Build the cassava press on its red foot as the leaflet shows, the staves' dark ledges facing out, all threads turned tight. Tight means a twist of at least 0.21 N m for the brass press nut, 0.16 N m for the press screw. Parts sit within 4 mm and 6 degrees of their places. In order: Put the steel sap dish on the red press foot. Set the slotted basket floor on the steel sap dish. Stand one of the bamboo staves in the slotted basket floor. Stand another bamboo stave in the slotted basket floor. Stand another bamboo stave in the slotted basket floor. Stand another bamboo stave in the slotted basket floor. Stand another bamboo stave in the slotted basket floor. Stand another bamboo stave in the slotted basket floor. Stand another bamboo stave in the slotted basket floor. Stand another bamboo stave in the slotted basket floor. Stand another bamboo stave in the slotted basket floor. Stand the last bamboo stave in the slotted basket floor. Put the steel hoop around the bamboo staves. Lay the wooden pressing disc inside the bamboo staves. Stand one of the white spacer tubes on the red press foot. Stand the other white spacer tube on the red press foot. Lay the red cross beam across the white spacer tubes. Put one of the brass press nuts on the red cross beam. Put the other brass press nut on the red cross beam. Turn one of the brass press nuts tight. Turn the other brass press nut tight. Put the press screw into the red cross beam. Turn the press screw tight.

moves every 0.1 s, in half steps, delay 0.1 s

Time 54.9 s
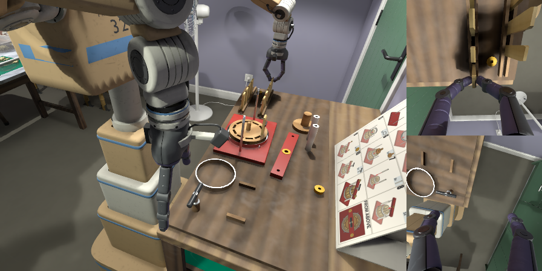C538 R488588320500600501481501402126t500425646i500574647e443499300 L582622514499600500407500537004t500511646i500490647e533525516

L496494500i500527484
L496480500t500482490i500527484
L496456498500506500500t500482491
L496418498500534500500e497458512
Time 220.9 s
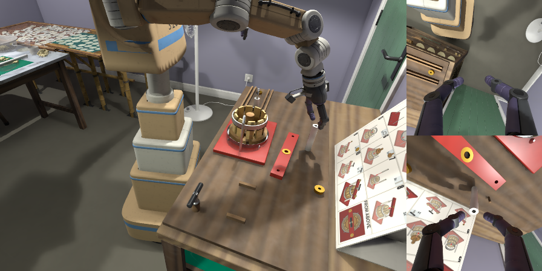C538 R593613410533594504488500599035t500474646i500525647e515528404 L551589569500600499496501600040t500529646i500472647e517504608

L498498499502500501500
hold
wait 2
L497496497
R493498497 L498498495
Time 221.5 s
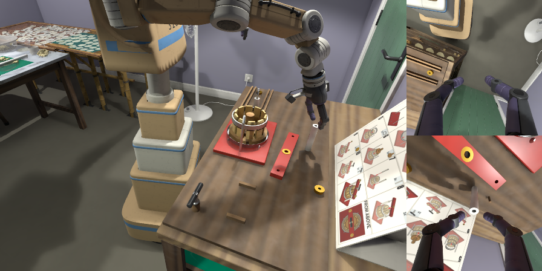C538 R593613410534594504488500599035t500474646i500525647e515528404 L552589569499600500496500600040t500529646i500472647e517504608

hold
hold
L496496498
hold
hold
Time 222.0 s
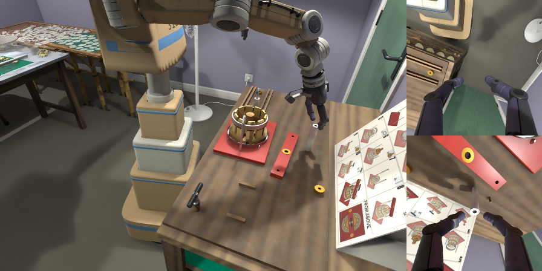C538 R592613410534594504488500599035t500474646i500525647e515528403 L552589569499600500496500600040t500529646i500472647e518504607

R496510500498498499500
R496524500
R496524500
R496516500t500506500i500493500
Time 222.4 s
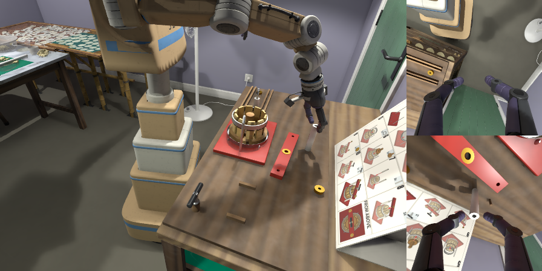C538 R592616410534594503487501599035t500474646i500525647e515530404 L552589569500600500496500600040t500529646i500472647e518503607

R494508500t500512500i500487500
Rt500512500
Rt500506498i500491497
R496496498t500512495i500481492
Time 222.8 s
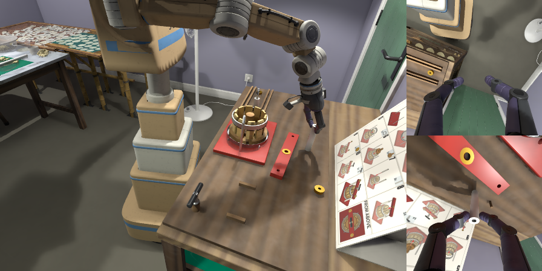C538 R592618410534594503487501599016t500484647i500516648e516532404 L552589569499600500496500600040t500529646i500472647e518503607

Rt500519490i500471484
R496494500t500521490i500471484
R496480500t500521490i500471484
R494458500i500471485
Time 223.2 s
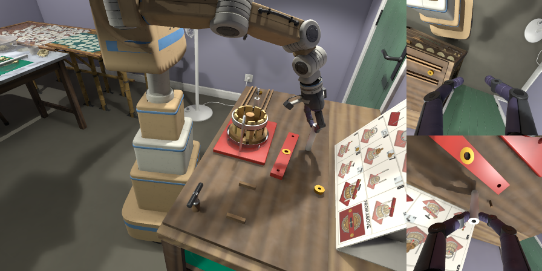C538 R592618410534594503487501599012t500485645i500514646e516532404 L552589569499600500496500600040t500529646i500472647e518504607

R492424499
R487396499
R467384497502500501500
R441390495
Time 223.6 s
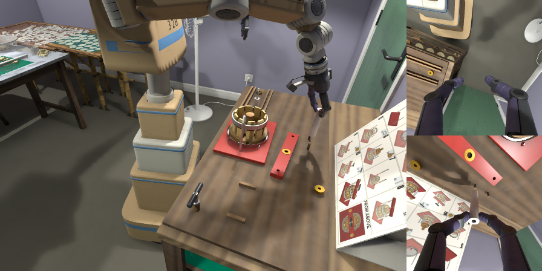C538 R591600410534594503487501599012t500485645i500514646e514522401 L552589569499600500496500600040t500529646i500472647e518503608

R418406490
R397424488
R382442486
R376458486
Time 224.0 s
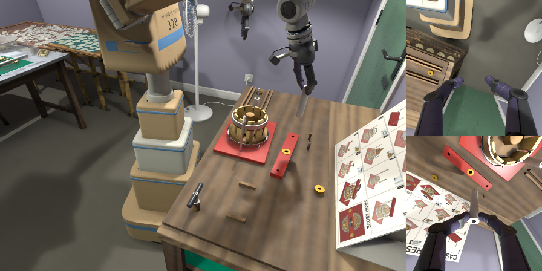C538 R575583408535594504487501599012t500485645i500514646e501507385 L552589569499600500496500600040t500529646i500472647e518504608

R376466486
R376470486503500503500e417490444
R374478485e408488449
R382490488e419498460
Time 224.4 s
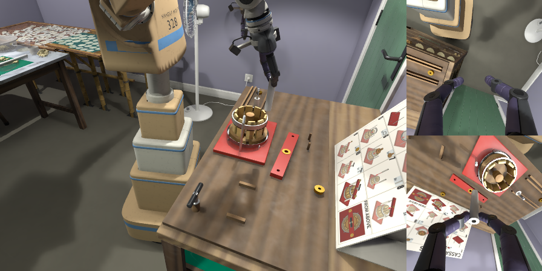C538 R548575405535593504487500599012t500485645i500514646e481504370 L552589569499600500496500600040t500529646i500472647e518504607

R417508492
R462524497
R489520500
hold
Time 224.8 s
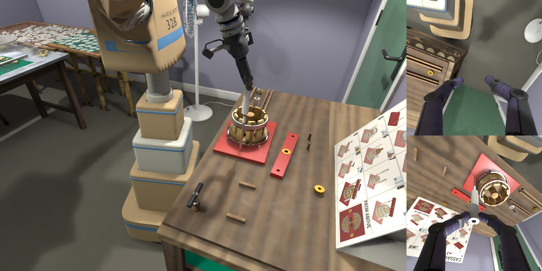C538 R531577403534594505487500599012t500485645i500514646e469506363 L552589568499600500496500600040t500529646i500472647e518503607

hold
hold
hold
hold
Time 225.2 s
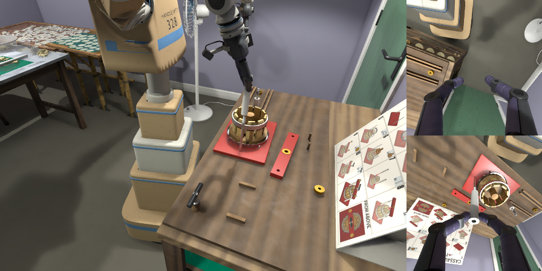C538 R531577403534594505487499599012t500485645i500514646e469506363 L552589568500600500496500600040t500529646i500472647e518503607

R501498503
hold
hold
hold
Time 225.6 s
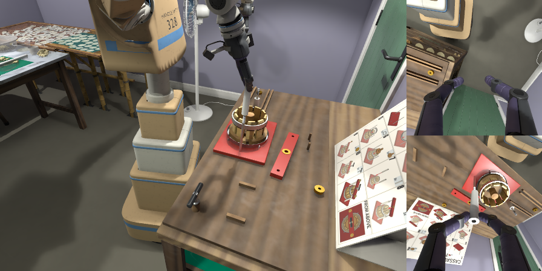C538 R531577403534594505487499599012t500485645i500514646e470506363 L552589568499600500496500600040t500529646i500472647e518503607

hold
R497498501498500499500
R499500502
R499504502
R497506501
R496508500
